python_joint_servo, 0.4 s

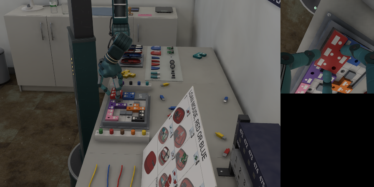R joints 102 5 101 -36 -110 -94, -28 -294 56, 12 1 -99, 93 -35 11, 46, tips 0 -22 150, 31 18 153, -31 18 153. Torso joints 756. Base. Camera -278 -1464 687, 27 84 -47, 95 -30 0
arm.servo_j([1.784, 0.090, 1.761, -0.620, -1.915, -1.645])
arm.gripper.move(0.046)
arm.move_thumb(0.000, -0.022, 0.150)
arm.move_index(0.031, 0.018, 0.153)
arm.move_middle(-0.031, 0.018, 0.153)
torso.move(0.756)
base.move(0.000, 0.000, 0.000)

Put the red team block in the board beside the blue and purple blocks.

arm.servo_j([1.782, 0.093, 1.726, -0.618, -1.897, -1.629])
arm.gripper.move(0.031)
arm.move_thumb(0.000, -0.020, 0.149)
arm.move_index(0.017, 0.011, 0.148)
arm.move_middle(-0.016, 0.011, 0.149)
